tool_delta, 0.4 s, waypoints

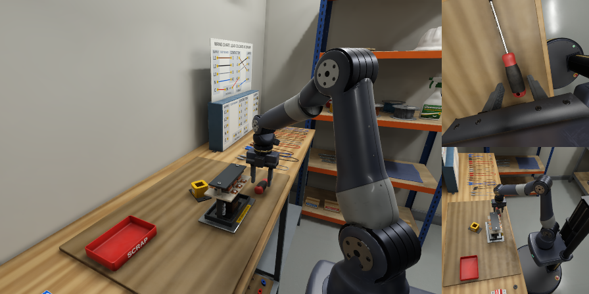R 149 436 775, 0 100 0, 89 0 -45, 52. Base. Camera 489, 0 36 93, 100 1 0

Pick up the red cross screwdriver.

R486500527501499499500 B500500500
